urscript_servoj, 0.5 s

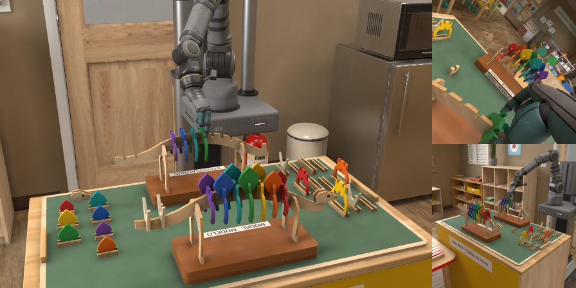R joints 23 8 -12 118 47 31 -70, 447 -182 195, 0 1 -100, 100 0 0, 29, tips 13 9 105, 12 66 106, 5 37 56. Torso joints 498. Base. Camera 1583 -530 653, -87 30 -39, 32 95 0
servoj([0.4044, 0.1385, -0.2153, 2.0518, 0.8118, 0.5462, -1.2234])
rq_move(162)
set_thumb([0.013, 0.009, 0.105])
set_index([0.012, 0.066, 0.106])
set_middle([0.005, 0.037, 0.056])
set_torso([0.498])
set_base([0.000, 0.000, 0.0000])

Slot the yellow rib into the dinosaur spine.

servoj([0.3977, 0.1184, -0.2230, 2.0385, 0.7711, 0.5667, -1.1808])
rq_move(133)
set_thumb([0.013, 0.004, 0.105])
set_index([0.012, 0.074, 0.106])
set_middle([0.005, 0.037, 0.060])
set_base([0.000, 0.000, -0.0002])
